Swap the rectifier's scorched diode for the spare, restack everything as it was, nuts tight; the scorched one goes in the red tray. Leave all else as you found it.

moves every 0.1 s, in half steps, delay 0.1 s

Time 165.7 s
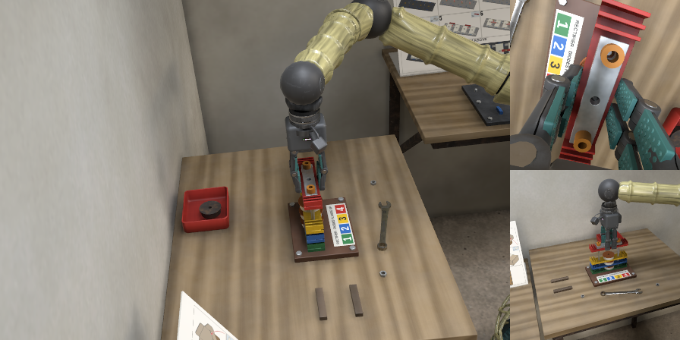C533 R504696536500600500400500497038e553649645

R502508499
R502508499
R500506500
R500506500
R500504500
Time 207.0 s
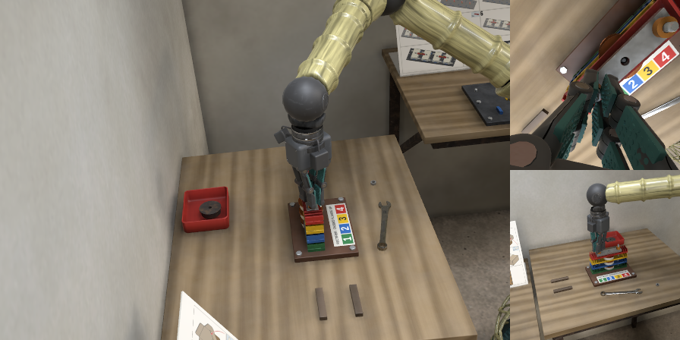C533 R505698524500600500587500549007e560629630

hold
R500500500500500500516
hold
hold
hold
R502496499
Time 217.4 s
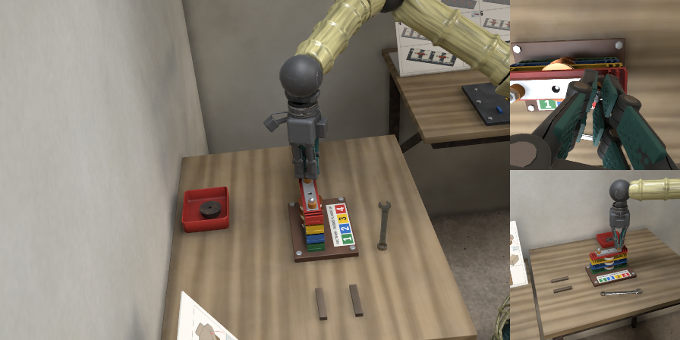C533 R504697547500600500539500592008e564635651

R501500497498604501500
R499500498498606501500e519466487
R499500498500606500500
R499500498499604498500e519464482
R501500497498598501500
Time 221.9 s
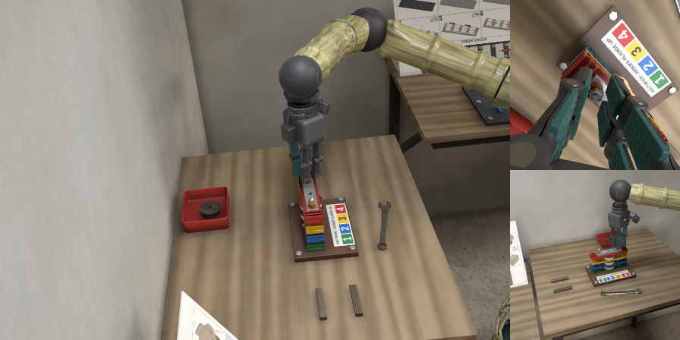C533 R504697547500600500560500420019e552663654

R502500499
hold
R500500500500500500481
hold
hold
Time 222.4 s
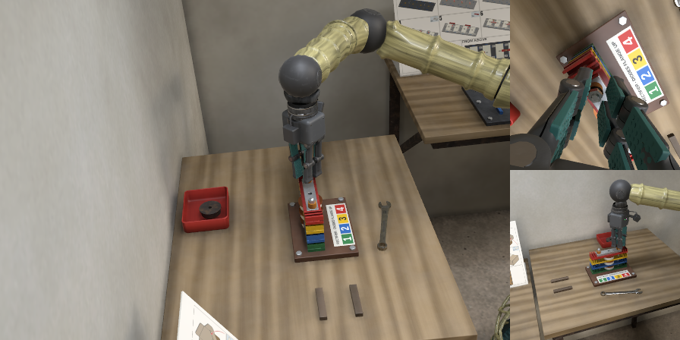C533 R504697547500600500568500427013e552663654

hold
R500498500500506500500
R500498500500540500500e503494501
R500498500500578500500
R500498500500600500500e507482502
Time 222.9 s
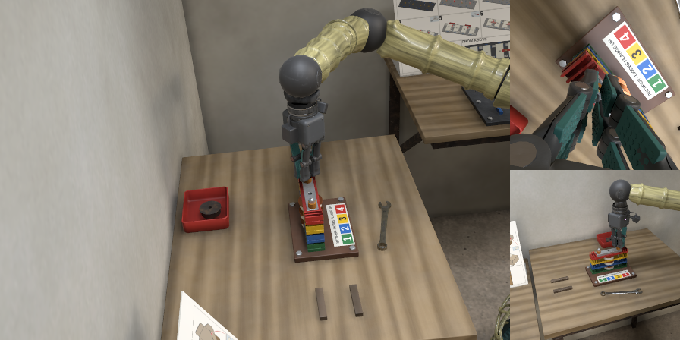C533 R504697547500600500552500414007e553663654

R500498500500604500500e504486500
R500498500500604500500
R500498500500604500500e508478499
R500498500500604500500
R500498500500604500500e508480499
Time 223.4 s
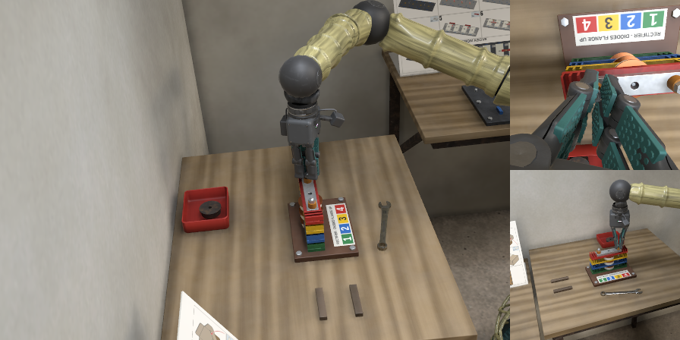C533 R504698547500600500458500409007e554658654

R500498500500604500500
R500498500500604500500e508480499
R500498500500602500500
R500498500500602500500e508478499
R500498500500604500500
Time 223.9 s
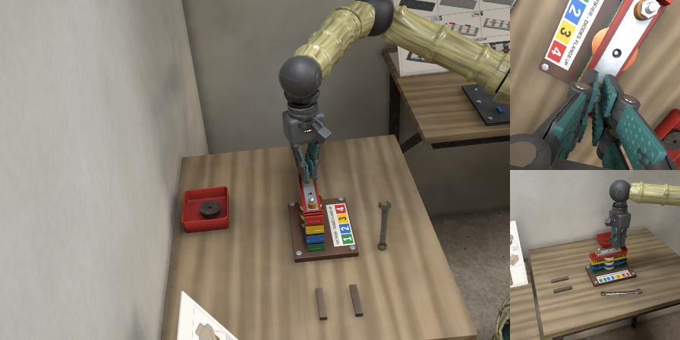C533 R504698547500600500401500484007e557652654

R500498500500604500500e510476498
R500498500500604500500
R500498500500604500500e511476496
R500498500500604500500
R500498500500602500500e511474496
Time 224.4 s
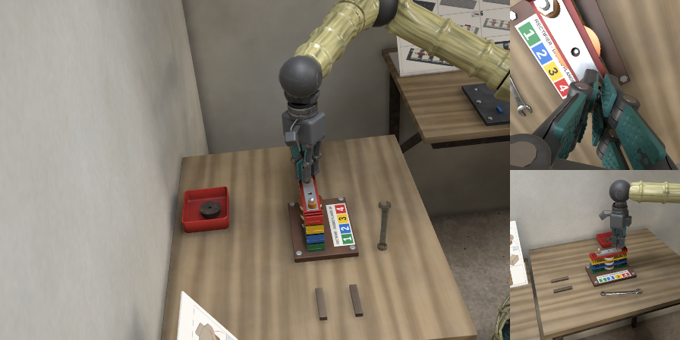C533 R504698547500600500432500573007e559645653

R500498500500602500500
R500498500500604500500e512472493
R500498500500604500500
R500498500500604500500e514472493
R500498500500604500500
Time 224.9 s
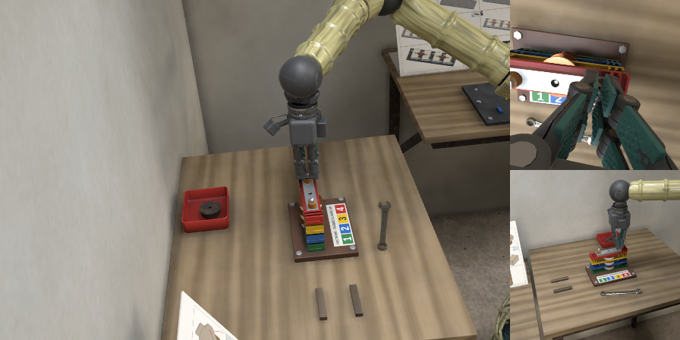C533 R504698547500600500523500597007e563637651

R500498500500604500500e517466489
R500498500500606500500e517466489
R500498500500608500500e519466487
R500498500500610500500
R502498499500610500500e521460482
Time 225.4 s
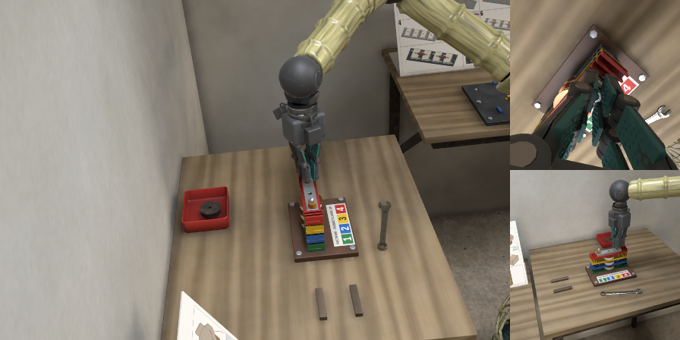C533 R504698547501600500594500533007e567629648

R502498499500606500500
R500498500500572500500e514474486
R500498500501528502500
hold
hold
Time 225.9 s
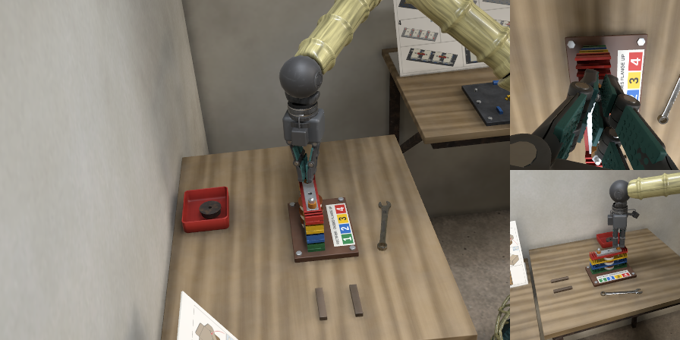C533 R504698547500600500595500470006e572621645

R500498500500500500513
hold
hold
R501500497
R501500497500482500500
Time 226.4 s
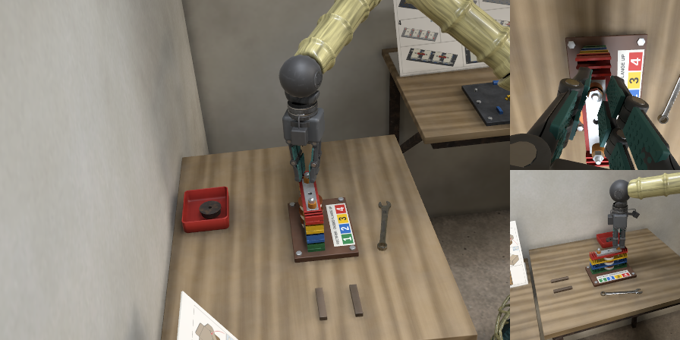C533 R504698547500600500595500470020e572621645

R502500499500440500500e487524511
R500500500502404499500e479538518
R498500501503392501500e477540519
R499500498501392502500
R502500499500392500500e480538516
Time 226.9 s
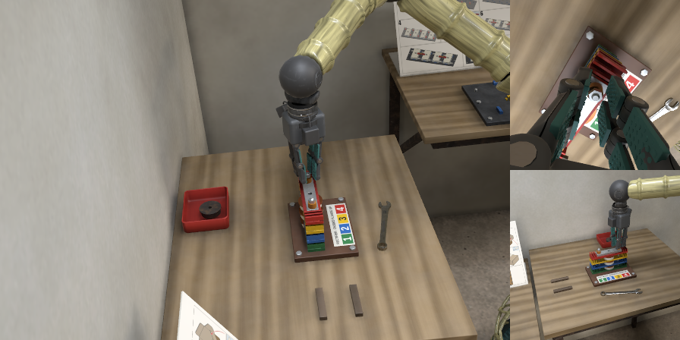C533 R504698547500600500592500540020e568627648

R502500499502394499500
R500502500502396499500e483536511
R502500499500396500500
R500500500500396500500e484534510
R500500500500396500500
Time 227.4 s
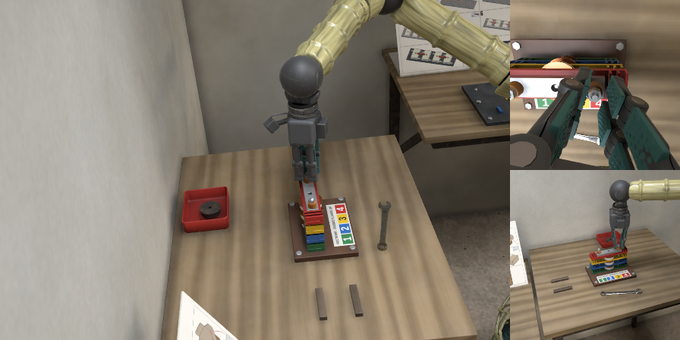C533 R504698547500600500516500599020e564637651

R499500498500396500500e486530507
R502498499502394499500e485532506
R502500499503394501500
R499500498501396502500e489526504
R501500497500396500500
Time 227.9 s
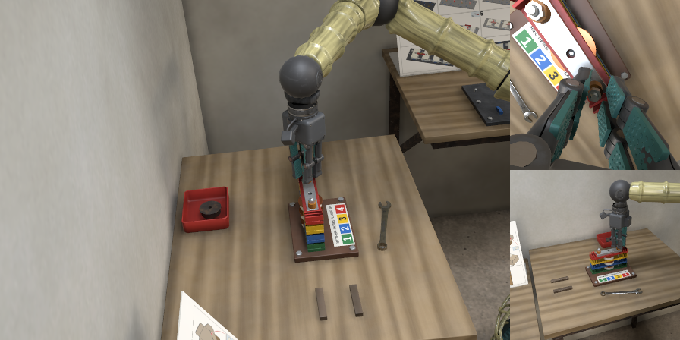C533 R504698547500600500426500567020e560645653

R500500500500394500500e489528504
R500500500500396500500
R502500499500396500500e488526502
R502500499503396501500
R499500498501396502500e490524502
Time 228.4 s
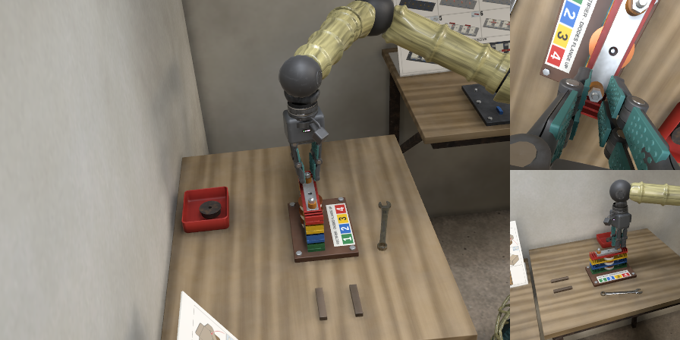C533 R504698547500600500403500475020e557652654

R501500497500394500500
R500500500500394500500e492524501
R500498500501396502500
R500500500503396501500e491522499
R502498499502396499500
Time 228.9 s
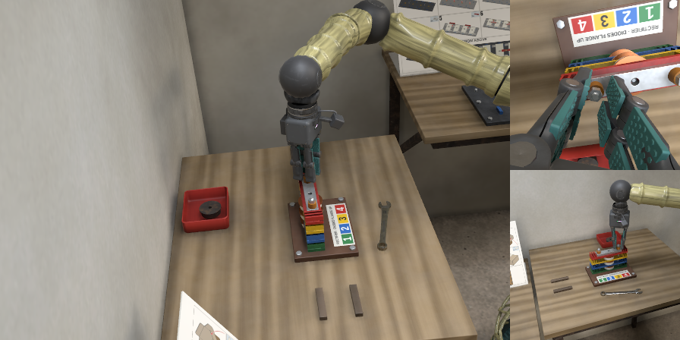C533 R504697547500600500468500405020e555657655

R501502497500406500500e491520499
R502500499500444500500
R502500499500480500500
hold
hold
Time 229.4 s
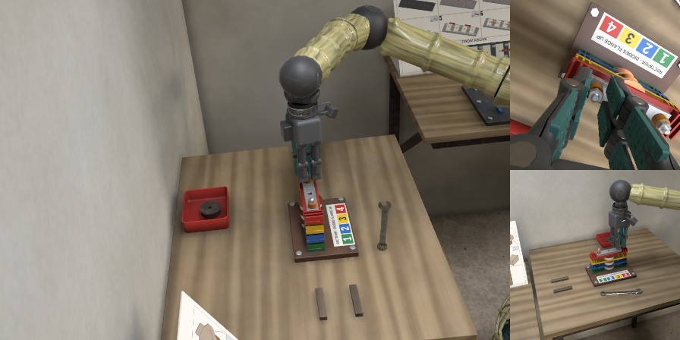C533 R504698547500600500523500403020e553661654

R500498500500500500480
hold
hold
hold
R500500500500510500500
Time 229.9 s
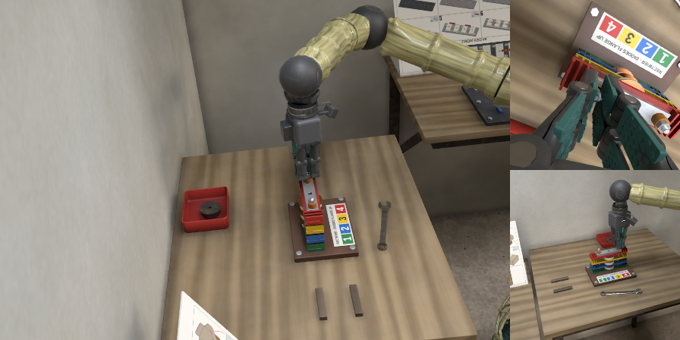C533 R504698547500600500523500403007e553661654

R500500500500548500500e502494499
R500500500500584500500
R500500500500598500500e506482500
R500500500500600500500
R500500500500602500500e508480499
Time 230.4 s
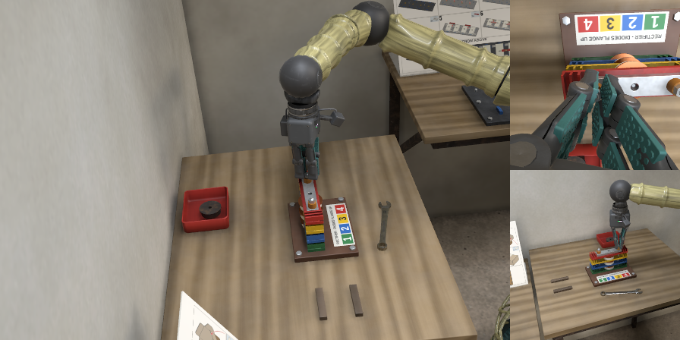C533 R504698547500600500462500408007e554659655

R500500500500602500500
R500500500500600500500e508480497
R500500500500602500500
R500500500499604498500e508480499
R500500500499604498500
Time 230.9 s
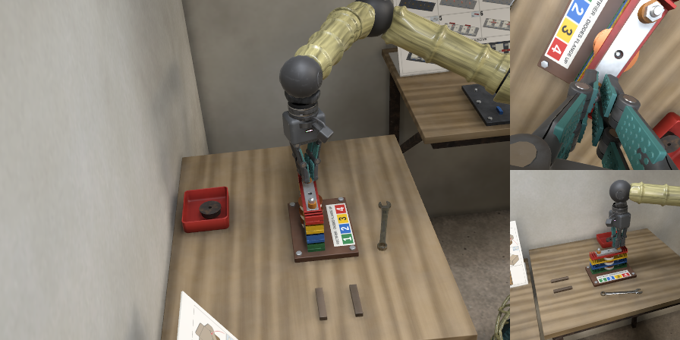C533 R504698547500600500402500479007e557652654

R500500500500606500500e509476497
R500500500500606500500
R500500500500606500500e509476497
R500500500500606500500
R500500500500606500500e511474496
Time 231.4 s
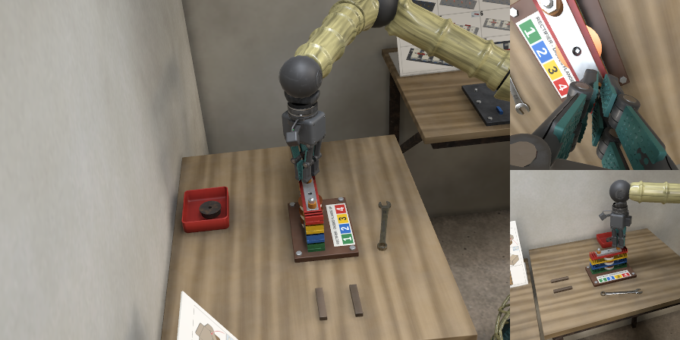C533 R504698547500600500429500571007e559646653

R500500500500608500500
R500500500500606500500e512474493
R500500500500606500500
R500500500500606500500e514470493
R500500500500606500500
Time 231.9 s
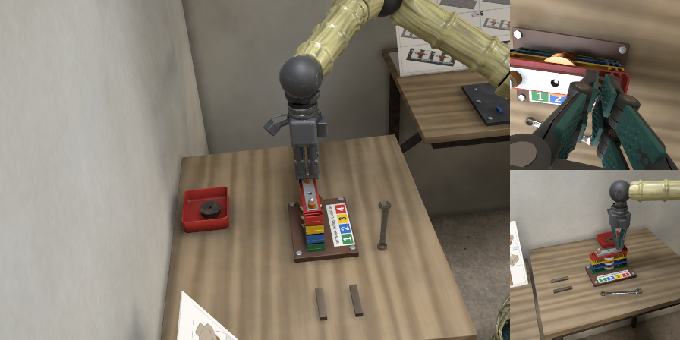C533 R504698547500600500522500598007e563638652

R500500500500606500500e516468490
R500500500500608500500
R500500500500608500500e517468487
R500500500500606500500
R500500500500606500500e520464484
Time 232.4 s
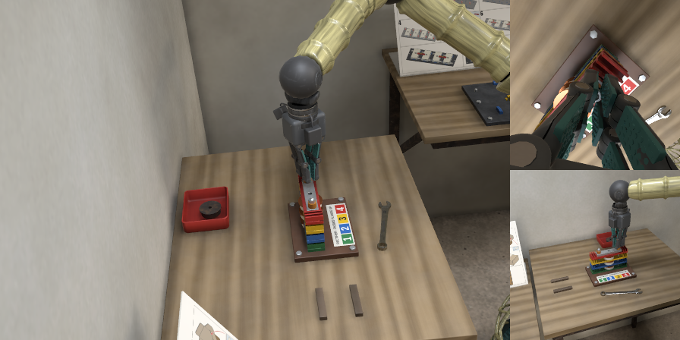C533 R504698547500600500594500533006e567629649

R500500500500606500500
R500500500500574500500e516472486
R500500500500532500500
hold
hold
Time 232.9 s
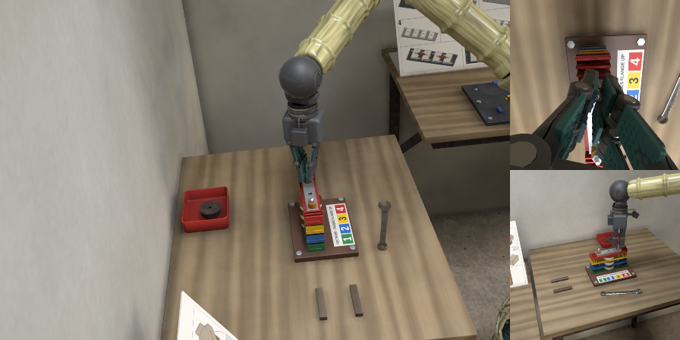C533 R504698547500600500595500470006e571622645

R500500500501498502512
hold
R500500500500500500500
hold
R501498497500486500500
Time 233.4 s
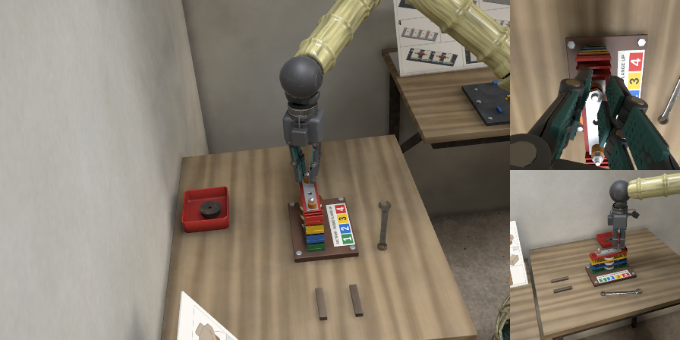C533 R504698547500600500596500470019e571621645

R501498497500444500500e487522511
R500500500500408500500e479538518
R498502501500394500500e477542519
R500500500503390501500e478540516
R501500497503392501500
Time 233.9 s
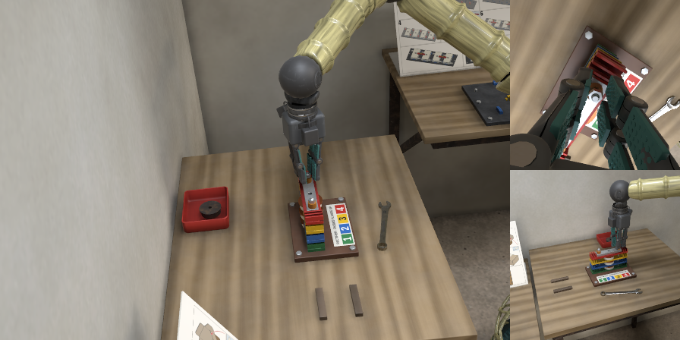C533 R504698547500600500593500538019e568628648

R501500497500394500500e483534513
R502500499500396500500e481538513
R501500502500396500500
R500500500502394499500e486530507
R501500497502394499500
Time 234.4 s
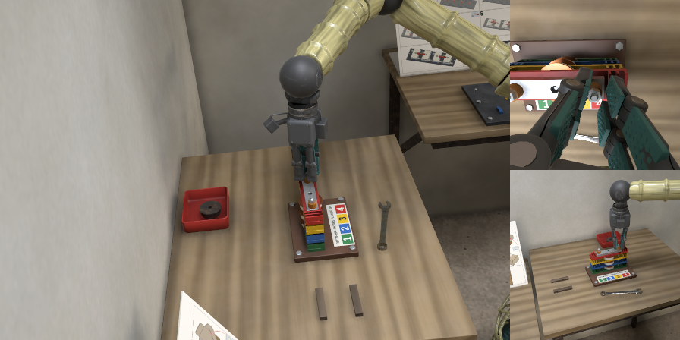C533 R504698547500600500518500598019e563637652

R499500498500396500500e486532507
R500498500500396500500
R502500499501396502500e488530507
R501500497501396502500
R502502499502396499500e489526504
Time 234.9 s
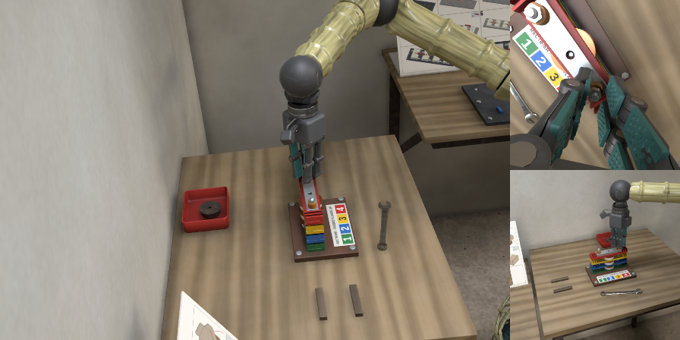C533 R504698547500600500427500569019e560645653

R500500500502396499500
R499500498500394500500e489528504
R502498499500394500500
R500500500501396502500e491526503
R500500500501396502500
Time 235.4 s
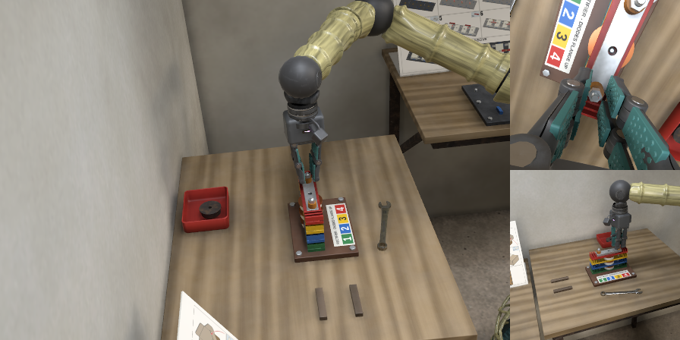C533 R504698547500600500403500476019e557652654

R502502499502396499500e490524502
R502498499500396500500
R499500498500394500500e492522501
R500500500501394502500e491524499
R501500497501396502500
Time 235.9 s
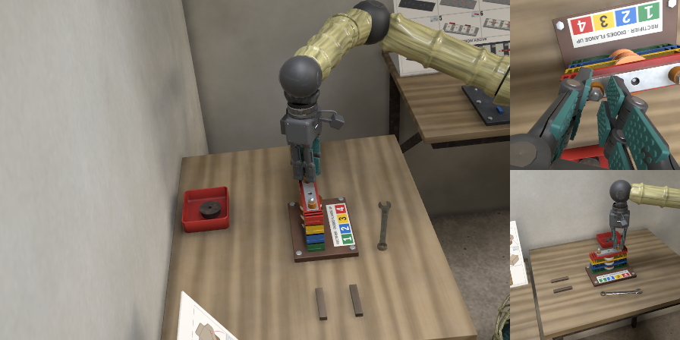C533 R504698547500600500467500406019e555658655

R501498497500404500500e493518498
R502498499502440499500
R500502500502478499500
R499500498500496500500
hold
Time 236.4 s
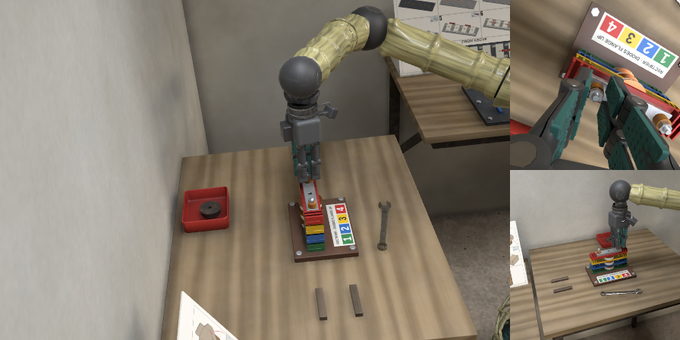C533 R504698547500600500523500403019e553662654

R502500499500500500481
hold
hold
hold
R500498500500508500500
R500498500500544500500e503494501
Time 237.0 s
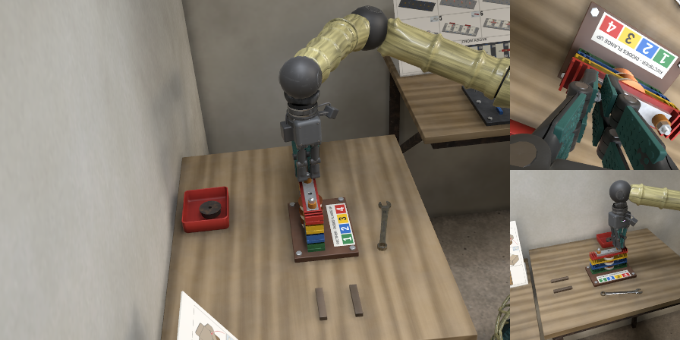C533 R504698547500600500523500403007e553662654

R500498500500580500500
R500498500500598500500e506482500
R500498500500602500500
R500498500500602500500e506482500
R500498500500600500500
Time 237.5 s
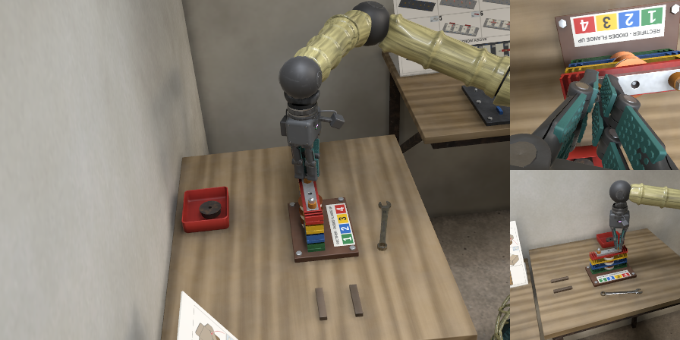C533 R504698547500600500454500411007e555658654

R500498500500600500500e508478499
R500498500500602500500
R500498500500602500500e508478497
R500498500500602500500
R500498500500602500500e509478497
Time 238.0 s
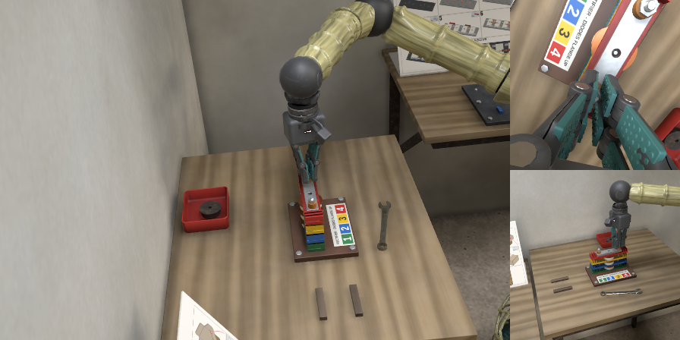C533 R504698547500600500401500486007e557652654

R500498500500604500500
R500498500500606500500e509476497
R500498500500606500500
R500498500498606501500e511474496
R500498500500606500500
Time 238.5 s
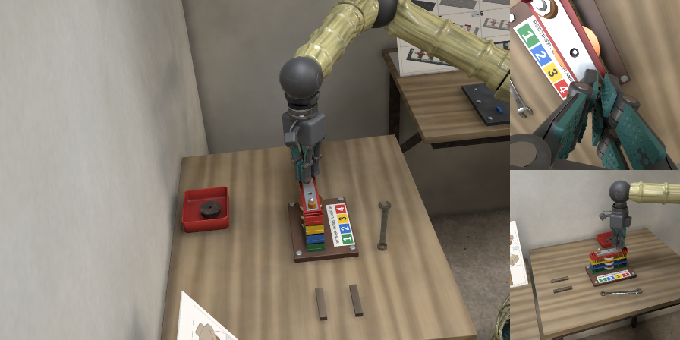C533 R504698547500600500434500575007e559645653

R500498500500606500500e512472493
R500498500500608500500
R500498500500606500500e514472493
R500498500500606500500
R500498500498606501500e516468490
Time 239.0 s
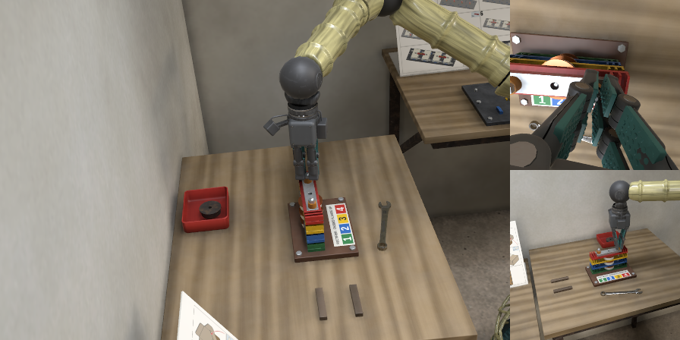C533 R504698547500600500528500596007e563638651

R500498500500606500500e516468490
R500498500500608500500e517466487
R500498500500606500500
R499498498500606500500e520462484
R499498498500606500500e519464482
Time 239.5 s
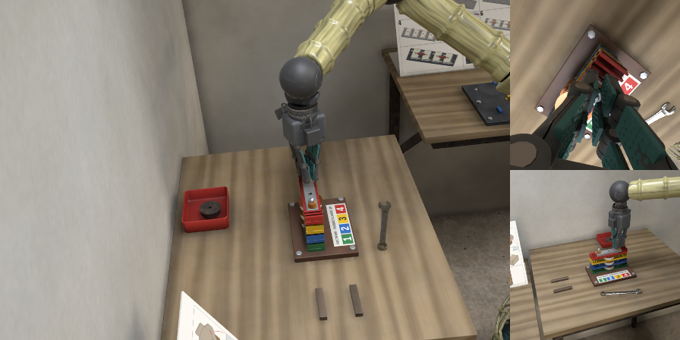C533 R504698547500600500596500528007e568628648

R500498500500582500500
R500498500500540500500
hold
hold
R500498500501500502512
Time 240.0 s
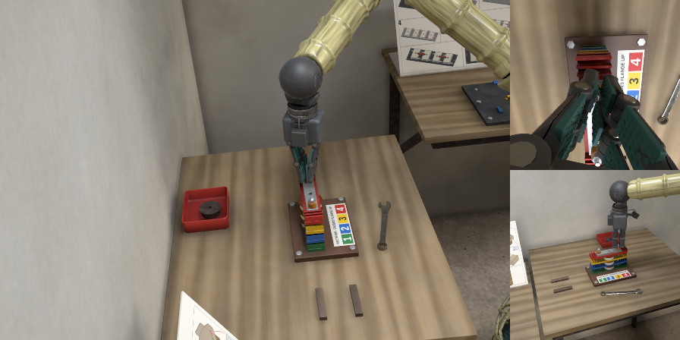C533 R504698547500600500596500471006e571622645

hold
hold
hold
R501500497500492500500e495508504
R501500497500454500500e487524511
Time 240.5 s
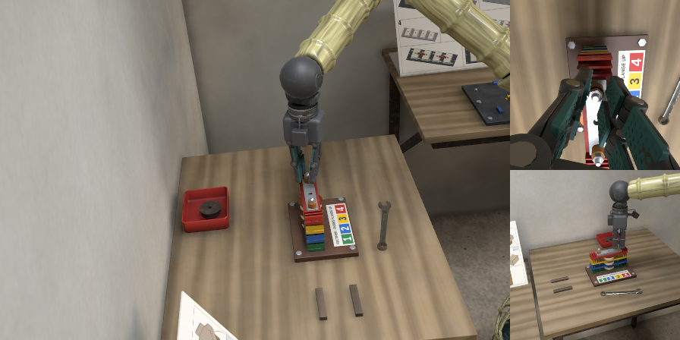C533 R504698547500600500596500470019e571622645

R500500500500412500500e481536518
R500500500502396499500e479538518
R502500499502396499500
R501500497500396500500e482536515
R502500499500394500500e482538515
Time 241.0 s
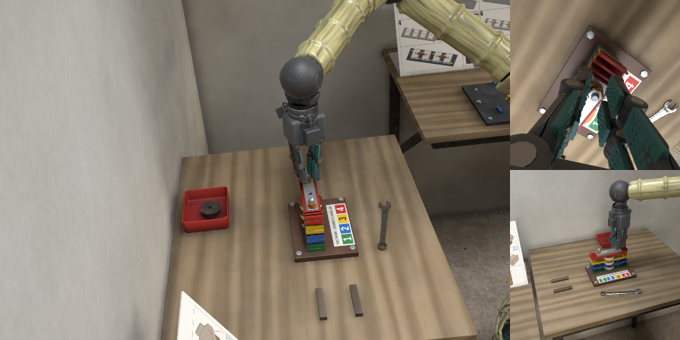C533 R504698547500600500591500542019e567630649

R498502501500394500500e483536511
R500500500502394499500e484532510
R501498497503396501500e484532508
R501500497500396500500
R500502500500396500500e488528507
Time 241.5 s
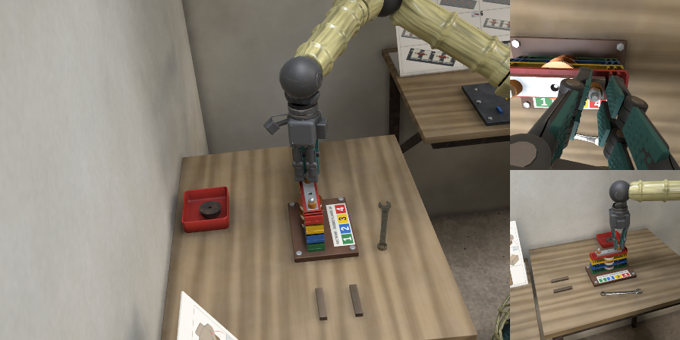C533 R504698547500600500513500599019e562639652

R500500500500396500500e488530507
R500500500500396500500
R500498500503396501500e489526504
R501500497503396501500
R501500497500396500500e489526504
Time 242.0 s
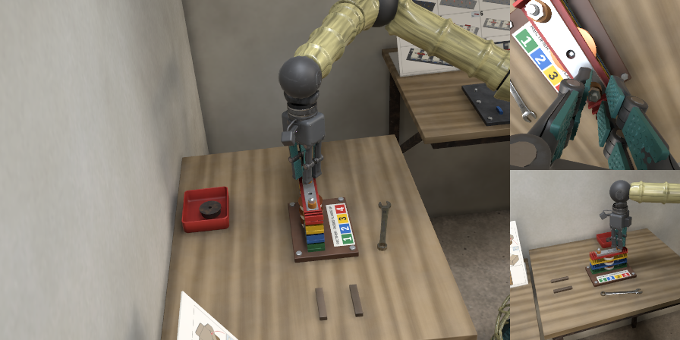C533 R504698547500600500425500566019e559647654

R502500499500396500500
R501500502500394500500e491524503
R500500500501394502500e488528502
R499500498501396502500
R502500499502396499500e491522499
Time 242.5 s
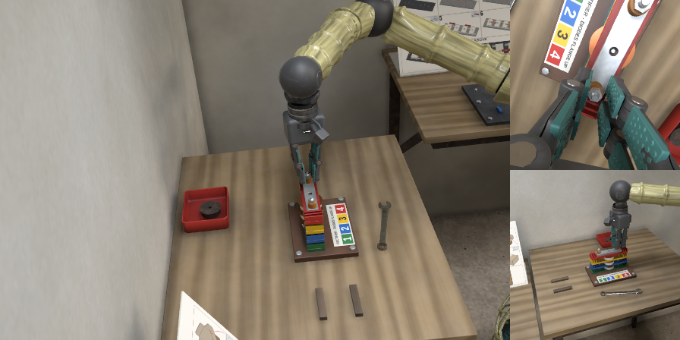C533 R504698547500600500404500473019e556653654

R502498499502394499500
R499500498500394500500e492524501
R499500498500396500500
R502500499500396500500e492522501
R501500497501396502500
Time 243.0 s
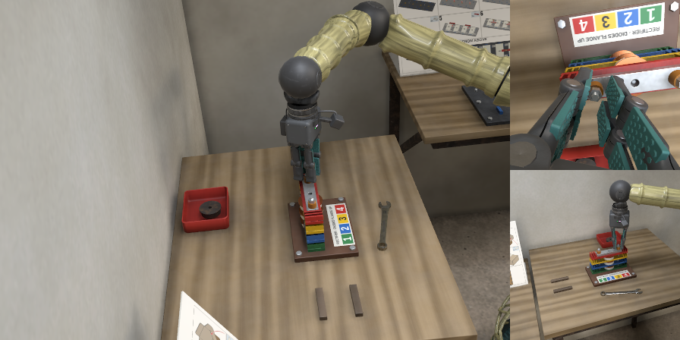C533 R504698547500600500470500405019e554659654

R500500500501426502500e494516500
R502500499500470500500
R502500499500494500500
hold
R499498498500500500481
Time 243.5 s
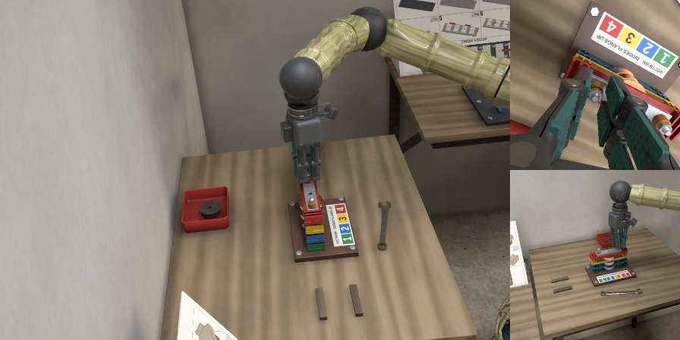C533 R504698547500600500523500403019e553662655

hold
hold
hold
R500500500500502500500
R500500500500532500500
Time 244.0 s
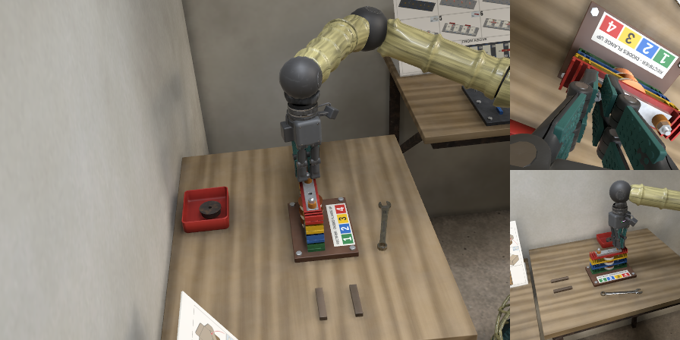C533 R504698547500600500523500403007e553662654

R500500500500572500500e504488500
R500500500500594500500
R499500498500600500500e506482500
R499500498500602500500
R499500498500602500500e508480499
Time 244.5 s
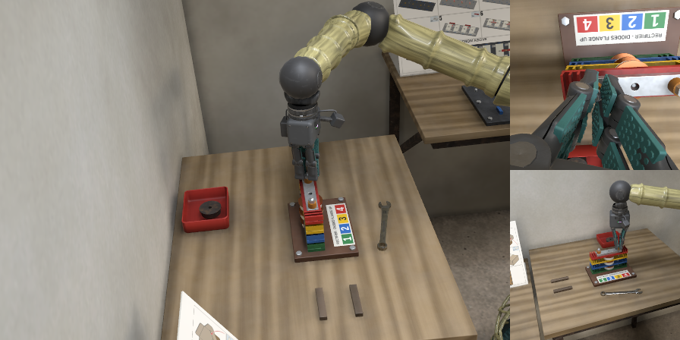C533 R504698547500600500460500408007e554659654

R500500500500602500500
R500500500500604500500e508480499
R500500500500606500500
R500500500498606501500e508480499
R499500498498606501500
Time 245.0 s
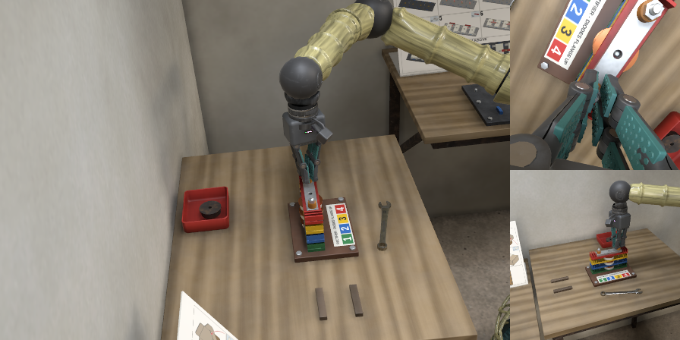C533 R504698547500600500402500481007e556652654

R499500498500606500500e509478497
R499500498500598500500
R500500500500576500500
R500498500498560501500e504488500
R500498500500554500500
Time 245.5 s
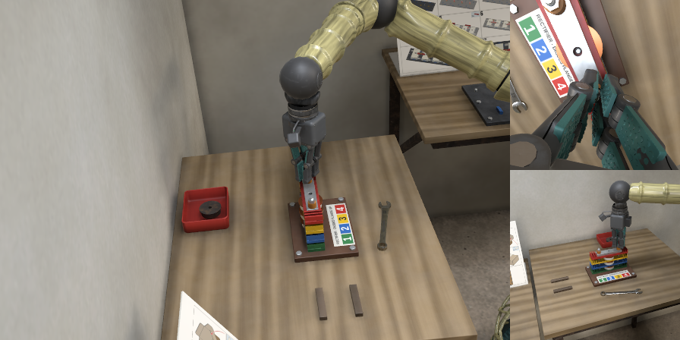C533 R504698547500600500424500565007e559646653

R500498500500554500500
R499498498500554500500e506488498
R499498498500554500500
R499498498498552501500
R500498500498552501500e508486499
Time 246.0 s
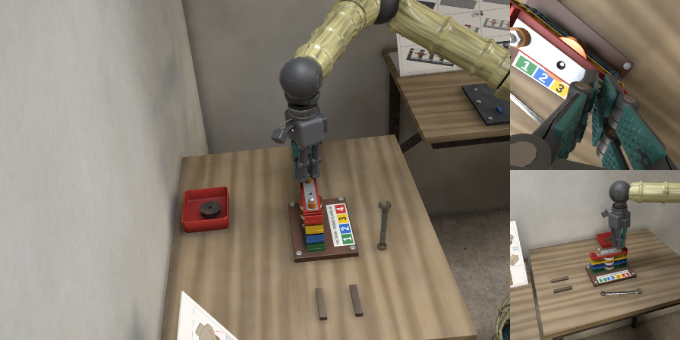C533 R504698547500600500466500594006e560643653

R500498500500554500500
R500498500500554500500e505488496
R499498498500554500500
R499498498500554500500
R500498500500554500500e508486497
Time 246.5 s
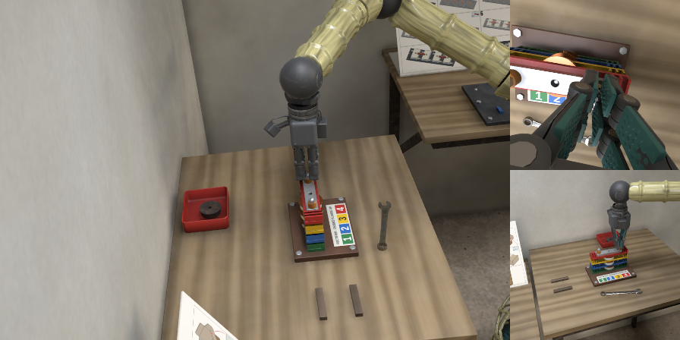C533 R504698547500600500515500599006e562639652

R500498500500554500500
R500498500500554500500
R499500498500554500500e507484495
R499498498500554500500
R499498498500554500500
